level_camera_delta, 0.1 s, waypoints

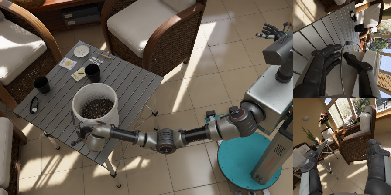R 618 1395 1357, -83 7 56, 54 39 75, 126, tips 0 -75 145, 23 74 147, 0 74 147, -23 74 147. L -459 1447 747, -53 57 63, -18 -80 58, 4, tips 0 12 145, 23 -10 146, 0 -10 147, -23 -10 146. Camera 1609, -6 84 54, 100 7 0

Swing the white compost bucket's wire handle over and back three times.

R499500500500500500500 L488446496495517531499t500501499i500500500m500500500
